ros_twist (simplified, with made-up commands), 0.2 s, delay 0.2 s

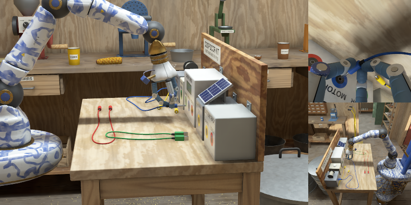R 603 -13 58, 21 -1 -98, -15 99 -4, 7, tips 0 -15 145, 8 8 143, -5 7 143. Base. Camera 304 -1695 474, 14 96 -23, 99 -15 -1

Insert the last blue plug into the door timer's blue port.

twist: {linear: {x: 0.020, y: 0.000, z: -0.003}, angular: {x: 0.00, y: 0.00, z: 0.00}}
gripper: {position: 0.000}
thumb: {thumb_x: 0.000, thumb_y: 0.000, thumb_z: 0.000}
index: {index_x: 0.000, index_y: 0.000, index_z: 0.000}
middle: {middle_x: 0.000, middle_y: 0.000, middle_z: 0.000}
cmd_vel: {linear: {x: 0.000, y: 0.000}, angular: {z: 0.00}}
